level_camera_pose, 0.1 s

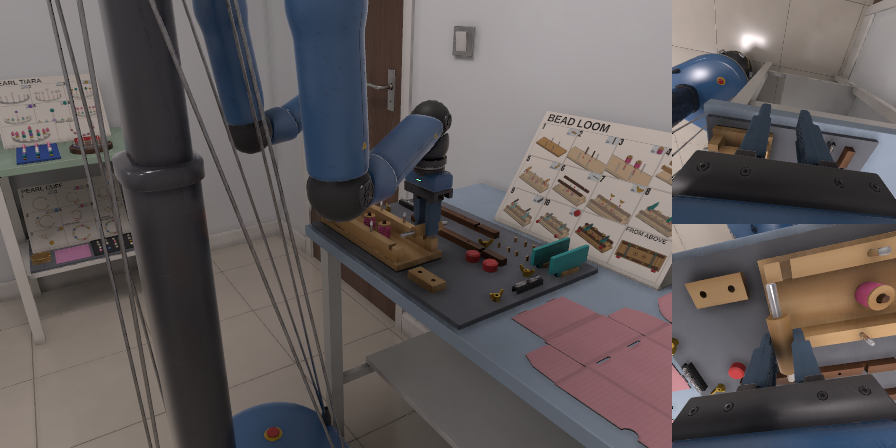R 180 426 982, 1 100 0, -51 0 86, 23. L 11 396 1347, 0 100 0, 87 0 50, 32. Base. Camera 515, -1 39 92, 100 2 0
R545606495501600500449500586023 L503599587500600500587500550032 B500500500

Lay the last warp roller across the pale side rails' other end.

R538608495501600500449500586000
